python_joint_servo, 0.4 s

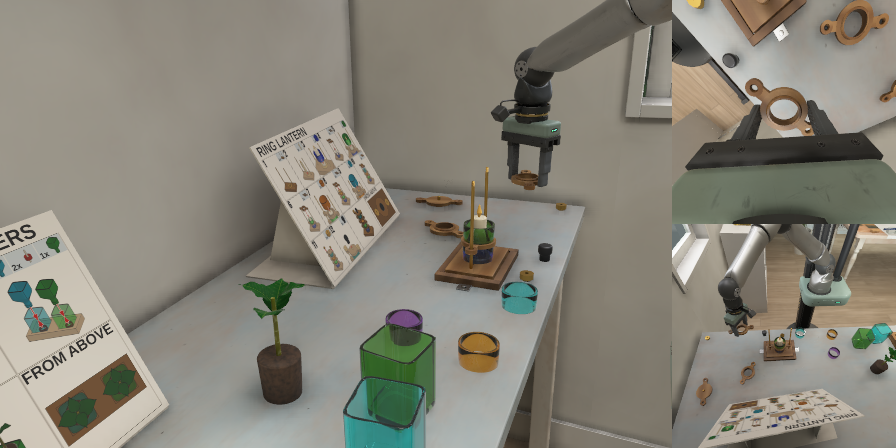R joints 75 47 37 81 -30 62 -95, 407 -482 138, 1 0 -100, 88 -48 1, 65. Torso joints 468. Base. Camera 209 742 489, 45 -83 -34, -89 -46 -6
arm.servo_j([1.317, 0.814, 0.648, 1.405, -0.516, 1.089, -1.651])
arm.gripper.move(0.065)
torso.move(0.468)
base.move(0.000, 0.000, 0.000)

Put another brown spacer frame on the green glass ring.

arm.servo_j([1.267, 0.645, 0.682, 1.522, -0.426, 1.134, -1.452])
arm.gripper.move(0.059)
